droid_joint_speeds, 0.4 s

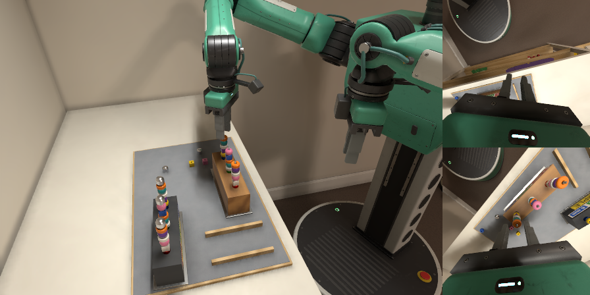R joints 119 44 -115 109 -72 79 -66, 547 -206 166, 1 1 -100, 81 58 1, 34. L joints 108 36 -85 118 109 -96 39, 454 103 241, 1 -1 -100, 71 71 0, 20. Torso joints 518. Camera 906 373 587, -42 -70 -57, -84 53 -3

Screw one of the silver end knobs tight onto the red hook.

[0.03, 0.42, 0.09, 0.34, -0.10, 0.17, -1.42, 0.69, 0.00, 0.00, 0.00, 0.00, 0.00, 0.00, 0.00, 0.81, 0.002]
